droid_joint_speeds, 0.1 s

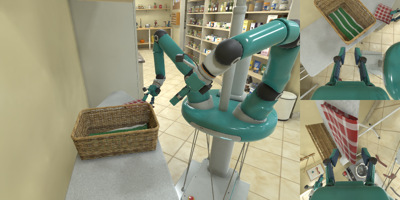R joints 103 24 139 75 64 -82, 197 -453 889, 86 7 -50, -50 17 -85, 65. L joints -24 32 79 20 58 -70, 519 -75 1145, 6 -64 -77, -100 -9 0, 27. Torso joints 557. Camera 1051 191 1426, -73 -53 -43, -58 82 -3

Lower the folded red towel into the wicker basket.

[-0.02, -0.08, 0.02, 0.00, 0.00, 0.06, 0.71, 0.00, 0.00, 0.00, 0.00, 0.00, 0.00, 0.72, 0.000]
